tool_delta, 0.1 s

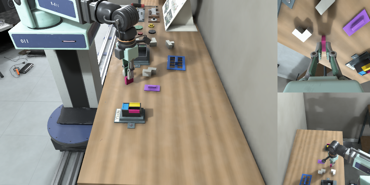R -48 485 685, 0 100 0, 63 0 -77, 11. Camera 531, -1 65 76, 100 2 0

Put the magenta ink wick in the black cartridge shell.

R499501476500500502497
